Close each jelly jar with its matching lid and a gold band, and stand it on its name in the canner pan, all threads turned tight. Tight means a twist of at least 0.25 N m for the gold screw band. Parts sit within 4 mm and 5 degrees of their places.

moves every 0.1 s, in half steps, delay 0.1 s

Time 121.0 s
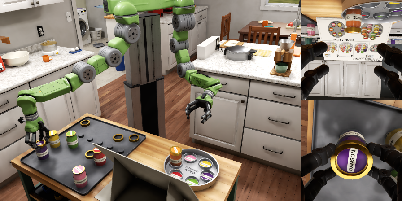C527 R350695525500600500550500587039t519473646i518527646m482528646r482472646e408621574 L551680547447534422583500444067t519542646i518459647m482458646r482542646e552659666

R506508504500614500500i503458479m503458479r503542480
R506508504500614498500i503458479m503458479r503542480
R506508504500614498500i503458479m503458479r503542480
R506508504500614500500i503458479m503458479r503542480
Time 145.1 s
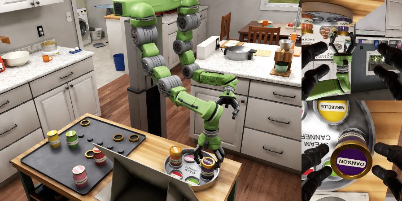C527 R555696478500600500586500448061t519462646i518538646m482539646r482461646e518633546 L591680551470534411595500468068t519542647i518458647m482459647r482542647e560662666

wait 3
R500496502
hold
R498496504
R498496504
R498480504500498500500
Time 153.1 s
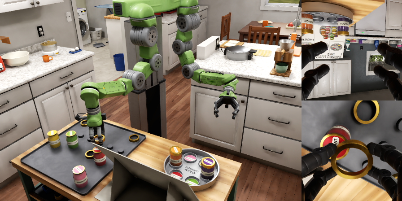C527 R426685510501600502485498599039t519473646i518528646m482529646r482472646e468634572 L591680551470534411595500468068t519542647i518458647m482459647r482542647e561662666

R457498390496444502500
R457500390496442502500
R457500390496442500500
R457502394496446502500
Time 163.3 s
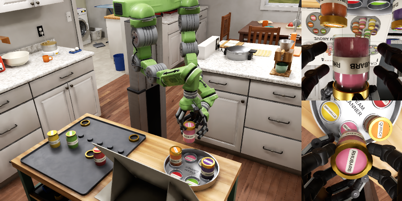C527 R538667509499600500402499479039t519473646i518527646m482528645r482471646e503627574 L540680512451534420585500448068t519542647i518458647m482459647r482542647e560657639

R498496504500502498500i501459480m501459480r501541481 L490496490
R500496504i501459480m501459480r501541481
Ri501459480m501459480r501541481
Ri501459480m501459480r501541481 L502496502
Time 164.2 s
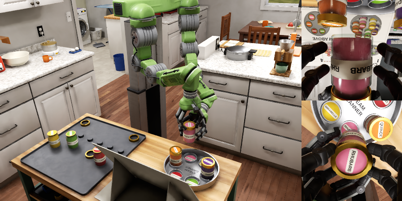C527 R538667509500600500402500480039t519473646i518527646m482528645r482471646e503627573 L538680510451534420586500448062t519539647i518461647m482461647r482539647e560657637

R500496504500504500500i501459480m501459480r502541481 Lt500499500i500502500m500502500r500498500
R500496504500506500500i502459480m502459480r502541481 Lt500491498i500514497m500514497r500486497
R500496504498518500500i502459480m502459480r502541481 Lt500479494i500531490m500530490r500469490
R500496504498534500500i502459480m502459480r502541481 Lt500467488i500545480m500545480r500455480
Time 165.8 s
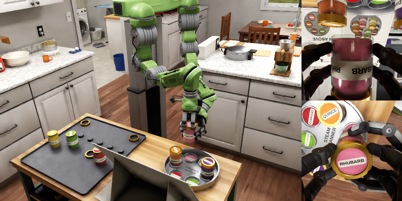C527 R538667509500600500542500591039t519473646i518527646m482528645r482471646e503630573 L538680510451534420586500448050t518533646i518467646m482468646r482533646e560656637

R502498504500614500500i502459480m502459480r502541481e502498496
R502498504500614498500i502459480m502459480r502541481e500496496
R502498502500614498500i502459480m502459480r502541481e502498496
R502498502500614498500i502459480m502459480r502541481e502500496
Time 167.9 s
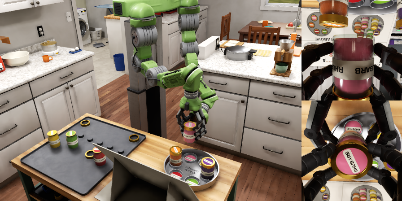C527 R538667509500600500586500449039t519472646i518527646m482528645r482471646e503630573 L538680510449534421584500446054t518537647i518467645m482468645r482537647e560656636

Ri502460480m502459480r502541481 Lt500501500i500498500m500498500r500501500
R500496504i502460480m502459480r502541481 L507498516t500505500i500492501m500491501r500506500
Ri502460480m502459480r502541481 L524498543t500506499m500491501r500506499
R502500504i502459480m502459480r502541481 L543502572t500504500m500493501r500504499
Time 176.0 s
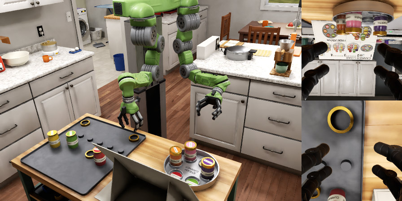C527 R466691549500600499584499446061t518462647i518539647m482538647r482461646e497645621 L566680555450534421585500447067t518542646i518459646m482458647r482542646e557662670

R502582538502502500500
R501566516
R500536504
hold
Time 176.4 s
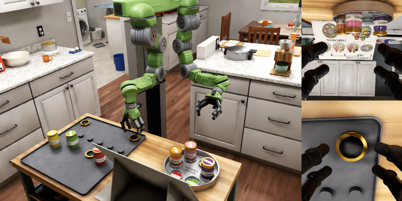C527 R467706556500600500584500445061t518462647i518539647m482538647r482461646e500648625 L566680554450534421585500447067t518542646i518459646m482458647r482542646e557662670

hold
R500502502
R500514504
R500526504e500518502 Le500498500
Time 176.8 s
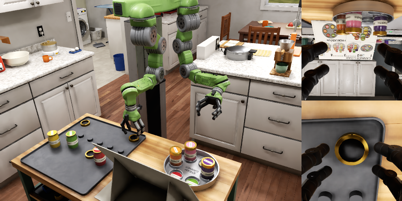C527 R467707557500600500584500445061t518462647i518539647m482538647r482461646e500649625 L566680554450534421585500447067t518542646i518459646m482458647r482542646e557662670

R500532502
R500532500
R500526502
R500518502
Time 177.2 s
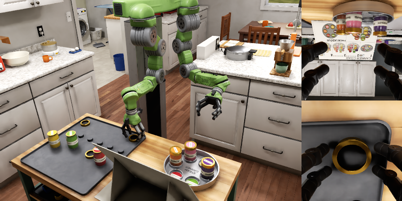C527 R467714557500600500584500445061t518462647i518539647m482538647r482461646e500652626 L566680554450534421585500447067t518542646i518459646m482458647r482542646e557662670

hold
hold
hold
Rt500506500i500494500m500494500r500506500
Rt500512500i500489500m500489500r500511500
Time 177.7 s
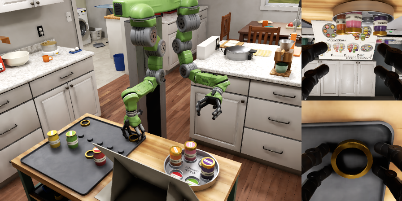C527 R467715557500600500584500445060t518462647i518538647m482538647r482462646e501652626 L566680554450534421585500447067t518542646i518459646m482458647r482542646e557662670

Rt500512500i500488500m500488500r500512500
Rt500506500i500494500m500495500r500510500
Rt500502499i500498499r500501500
Rt500514495i500481494m500480494r500517495
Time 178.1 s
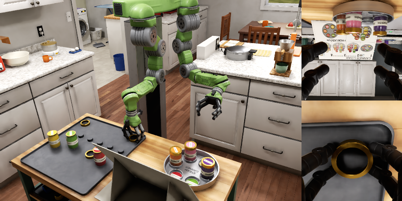C527 R467715557500600500584500445044t519471648i518531647m482531647r482470647e501652626 L566680554450534421585500447067t518542646i518459646m482458647r482542646e557662670

Rt500525490i500464486m500464486r500533487
Rt500533485i500455478m500454477r500544478
R498486500500492500500r500543479
R498460500500476500500t499531486m500456478e498496498
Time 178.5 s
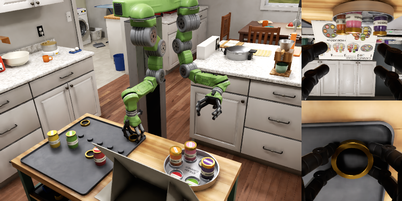C527 R467715557500600500584500446039t519474646i518528646m482529646r482472646e501652626 L566680554450534421585500447067t518542646i518459646m482458647r482542646e557662670

R494430496500448500500e494494490
R489408487500414500500t499530487m500456479r500541480e489478475 Le500498500
R475402471500390500500
R462408454500380500500
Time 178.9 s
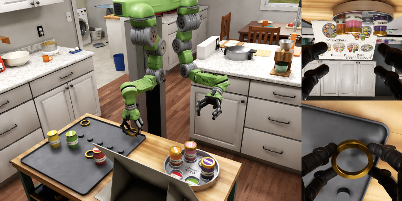C527 R465700555500600500599500487039t520474646i518528646m482529646r482472646e499648622 L566680554450534421585500447067t518542646i518459646m482458647r482542646e557662670

R449426438502378500500
R439446425502376500500
R432468419500378500500
R428484415498378500500
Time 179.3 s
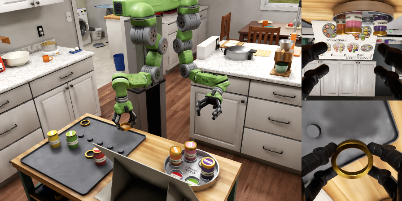C527 R456687544500600501581499558038t520474646i518528646m482529646r482472646e493642609 L566680554450534421585500447067t518542646i518459646m482458647r482542646e557662670

R428494415498378502500e446490409
R428498415498378502500e444494411
R428500415496378502500
R426500413496378500500
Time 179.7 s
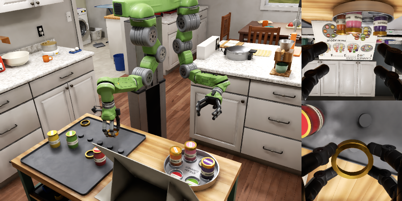C527 R440685524501600502498498600038t520474646i518528646m482529646r482472646e478637585 L566680554450534421585500447067t518542646i518459646m482458647r482542646e557662670

R435504423496392500500
R451512442496420502500
R469514467496452502500
R487506487496478502500
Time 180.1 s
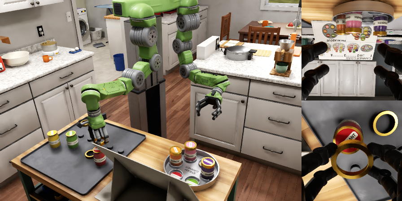C527 R428687510501600501436500577038t520474646i518528646m482529646r482472646e469632573 L566680554450535421585500447067t518542646i518459646m482458647r482542646e557662670

R498500500
hold
hold
hold
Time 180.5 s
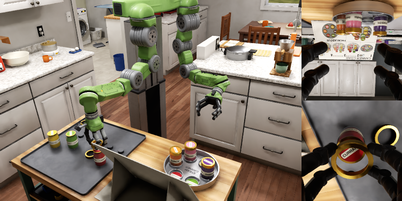C527 R427687509500600500432500573038t520474646i518528646m482529646r482472646e469633573 L566680554450534421585500447067t518542646i518459646m482458647r482542646e557662670

Rt498530487i501457479m501456478r501541480
R500500500i501457479m501456478r501541480
R500500502i501457479m501457479r501541480
Ri501457479m501457479r501541480
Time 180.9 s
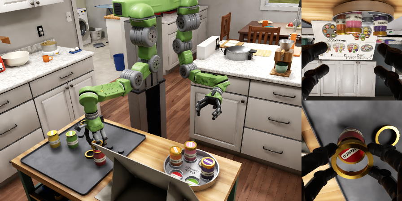C527 R427688508500600500432500573039t519474646i518528646m482529646r482472646e469633573 L566680554450534421585500447067t518542646i518459646m482458647r482542646e557662670

Ri501457479m501456479r501541480
Ri501457479m501456479r501541480
R500500502i501457479m501456479r501541480
R500510500i501457479m501456479r501541480
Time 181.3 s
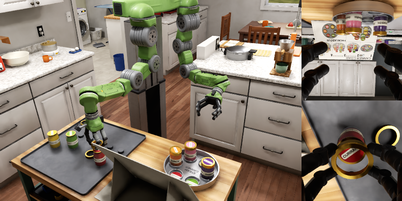C527 R427688509500600500432500573039t519474646i518528646m482529646r482472646e469633573 L566680554450534421585500447067t518542646i518459646m482458647r482542646e557662670

R500520500i501457479m501456479r501541480
R500522500i501457479m501456479r501541480
R502516502i501457479m501456479r501541480
R500508502i502457479m502456479r502541480
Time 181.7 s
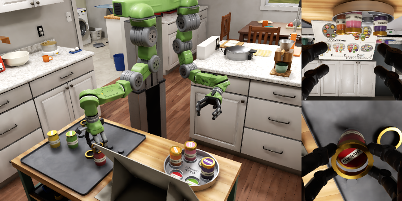C527 R427692508500600500432500573039t519474646i518528646m482529646r482472646e469635572 L566680554450534421585500447067t518542646i518459646m482458647r482542646e557662670

Ri502457479m502456479r502541480
R500498504i502457479m502456479r502541480
Ri502457479m502456479r502541480
Ri502457479m502456479r502541480
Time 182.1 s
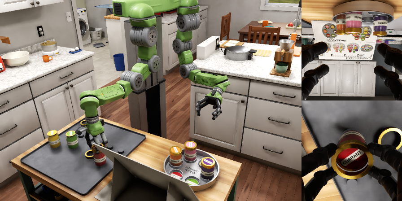C527 R427693508500600500432500573039t519474646i518528646m482529646r482472646e470635573 L566680554450534421585500447067t518542646i518459646m482458647r482542646e557662670

Ri502457479m502456479r502541480
R502498504i502457479m502456479r502541480
R502500504i502457479m502456479r502541480
R502502504i502457479m502456479r502541480
Ri502457479m502456479r502541480
R502502504i502457479m502456479r502541480
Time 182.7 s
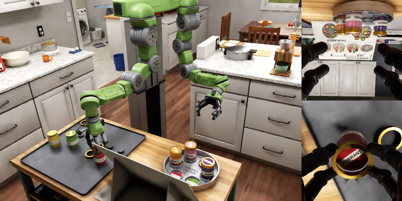C527 R427693508500600500432500573039t519474646i518528646m482529646r482472646e470635573 L566680554450534421585500447067t518542646i518459646m482458647r482542646e557662670

R502506502t499530488i502457479m502456479r502541480
R502508502i502457479m502456479r502541480
R500508504i502457479m502456479r502541480
R500508504i502457479m502456479r502541480
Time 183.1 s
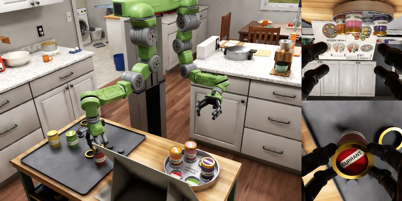C527 R428694508500600499432501573039t519474646i518528646m482529646r482472646e470636573 L566680554450534421585500447067t518542646i518459646m482458647r482542646e557662670

R500508504502500500500i502457479m502456479r502541480
Ri502457479m502456478r502541479
Ri502457479m502456478r502541479
R502504504i502457479m502456478r502541480
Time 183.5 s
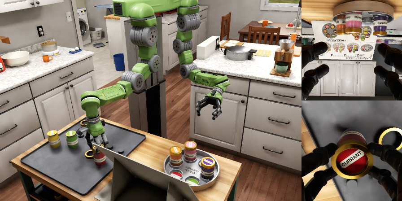C527 R428694508500600499432500573039t519474646i518528646m482529646r482473645e470636573 L566680554450534421585500447067t518542646i518459646m482458647r482542646e557662670

R502492504i502457479m502456478r502541480
R500480504i502457479m502456478r502541480
R500470502i502457479m502456478r502541480
R500468502i502457479m502456478r502542480
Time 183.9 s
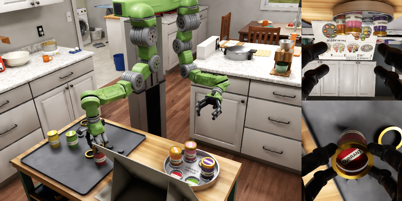C527 R427691508500600500432500573039t519474646i518528646m482529646r482473646e470635573 L566680554450534421585500447067t518542646i518459646m482458647r482542646e557663670

R502478504i502457479m502456478r502542480
Ri502457479m502456478r502541480
Ri502457479m502456478r502541480
Ri502457479m502456478r502541480
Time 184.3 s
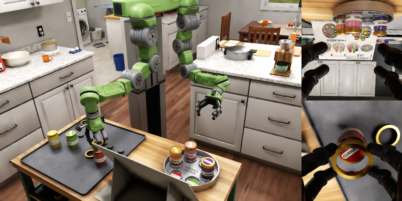C527 R428688509500600500432500573039t519474646i518528646m482529646r482473646e470633573 L566680554450534421585500447067t518542646i518459646m482458647r482542646e557662670

Ri502457479m502456478r502541480
R500508500i502457479m502456478r502542480
R500516500i502457479m502456478r502542480
R500520502i502457479m502456478r502542480
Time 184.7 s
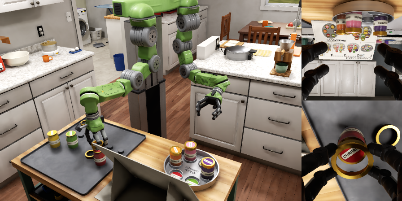C527 R428689508500600500432500574039t519474646i518528646m482529646r482473646e470634572 L566680554450534421585500447067t518542646i518459646m482458647r482542646e557662670

R500516502i502457479m502456478r502541480
R500508502i502457479m502456478r502541480
Ri502457479m502456478r502541480
Ri502457479m502456478r502541480
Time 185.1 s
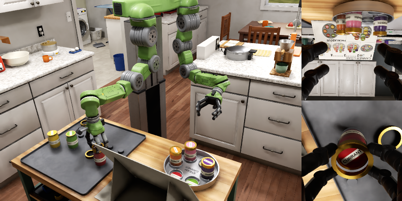C527 R428692508500600500432500573039t519474646i518528646m482529646r482473646e470635573 L566680554450534421585500447067t518542646i518459646m482458647r482542646e557662670

Ri502457479m502456478r502542480
Ri503457479m502456478r503542480
Ri503457479m503456478r503542480
R500498504i503457479m503456478r503541480
R500496504i503457479m503456478r503541480
Ri503457479m503456478r503541480
Ri503457479m503456478r503542480
Ri503457479m503456478r503542480
Ri503457479m503456478r503542480
R500500502i503457479m503456478r503541480
R500502502i503457479m503456478r503541480
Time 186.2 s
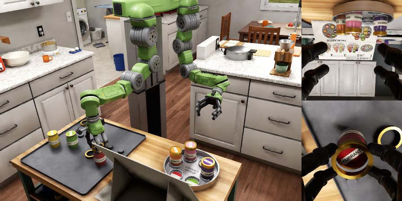C527 R428692508500600500432500573039t519474646i518528646m482529646r482473646e470635573 L566680554450534421585500447067t518542646i518459646m482458647r482542646e557662670

R500504502i503457479m503456478r503541480
Ri503457479m503456478r503542480
R500502502i503457479m503456478r503542480
R502502504i503457479m503456478r503542480
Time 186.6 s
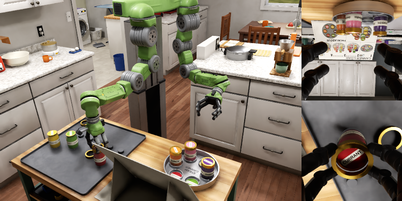C527 R428693508500600500432500573039t519474646i518528646m482529646r482473646e470635573 L566680554450534421585500447067t518542646i518459646m482458647r482542646e557662670

R502504504i503457479m503456478r503541480
R500506504i503457479m503456478r503541480
R500506502i503457479m503456478r503541480
Ri503457479m503456478r503542480
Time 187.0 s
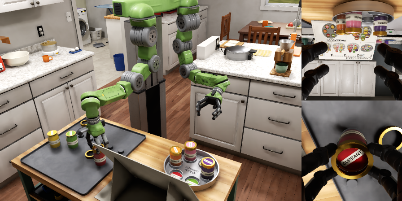C527 R428694508500600500432500573039t519474646i518528646m482529646r482473646e470636573 L566680554450534421585500447067t518542646i518459646m482458647r482542646e557662670

Ri503457479m503456478r503542480
Rt498530488i503457479m503456478r503542480
Ri503457479m503456478r503542480
R500502504500512500500i503457479m503456478r503541480
R500506504500534500500i503457479m503456478r503541480
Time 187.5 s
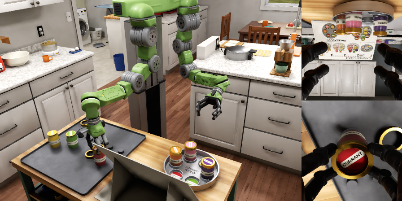C527 R428695508500600500433500574039t519474646i518528646m482529646r482473646e470636573 L566680554450534421585500447067t518542646i518459646m482458647r482542646e557662670

R500508504500564500500i503457479m503456478r503541480
R500508504500590500500i503457479m503456478r503542480
R500510504500606500500i503457479m503456478r503542480
R500510506500612500500i503457479m503456478r503542480
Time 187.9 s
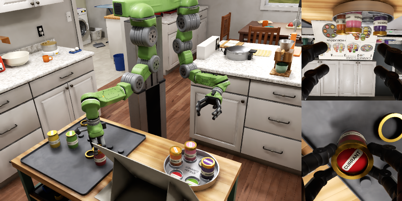C527 R428695508500600500475500597039t519474646i518528646m482529646r482472645e470639573 L566680554450534421585500447067t518542646i518459646m482458647r482542646e557662670

R502508506500614500500i503457479m503456478r503542480
R502510506500616498500i503457479m503456478r503542480
R502510506500616498500i503457479m503456478r503542479
R504508506500614498500i503457479m503456478r503542479
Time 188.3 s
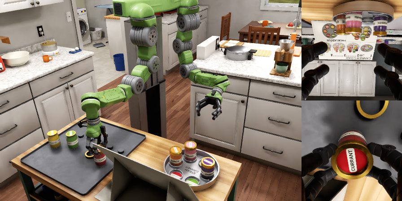C527 R427695509500600500552500585039t519473646i518528646m482529646r482472645e470643573 L566680554450534421585500447067t518542646i518459646m482458647r482542646e557662670

R504508504500614500500i503457479m503456478r503542479
R504510504502614500500i503457479m503456478r503542479
R504510504502614498500i503457479m503456478r503542479
R506510504500614498500i503457479m503456478r503542479
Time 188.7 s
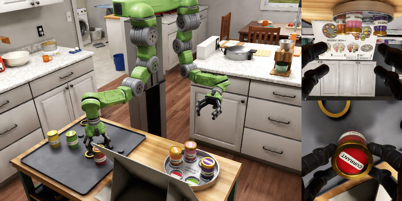C527 R428696509499600500595501532039t519473646i518528646m482529646r482472645e470645573 L566680554450534421585500447067t518542646i518459646m482458647r482542646e557662670

R506510504500614500500i503457479m503456478r503542479
R506510502500614500500i503457479m503456478r503542479
R506510502500614498500i503457479m503456478r503542479
R504510502500614498500i503457479m503456478r503542479
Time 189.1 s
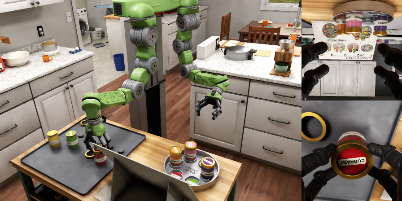C527 R428696509499600499584500445039t519473646i518528646m482529646r482472645e470649572 L566680554450534421585500447067t518542646i518459646m482458647r482542646e557662670

R504510500500614498500i503457479m503456478r503542479
R504510500500614498500i503457479m503456478r503542479
R502510500500614498500i503457479m503456478r503542479
R502510498500614498500i503457479m503456478r503542479
